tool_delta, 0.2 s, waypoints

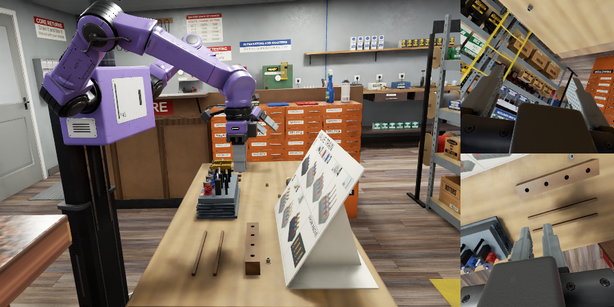R 15 246 835, 0 100 0, -18 0 -98, 18. L 162 270 1479, 71 69 12, -43 30 85, 88. Base. Camera 474, -1 25 97, 100 5 0

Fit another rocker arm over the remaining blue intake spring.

R500500500 L512469500530506596500 B500500500
